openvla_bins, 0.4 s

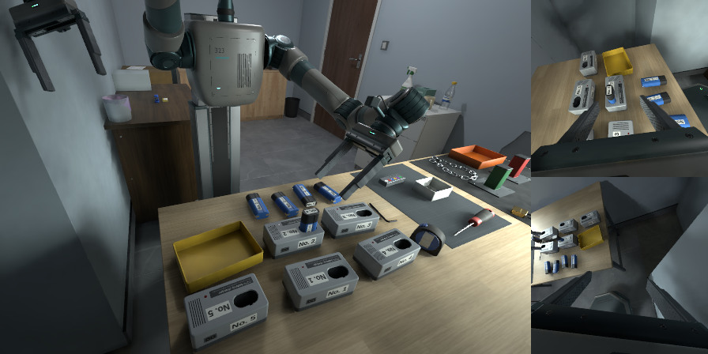R -467 -242 592, 28 94 20, -96 27 6, 128. L 169 16 615, -68 72 10, -38 -47 80, 94. Camera 1258, 6 -85 -52

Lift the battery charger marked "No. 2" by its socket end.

128 128 128 128 128 128 255 120 147 127 132 132 129 187
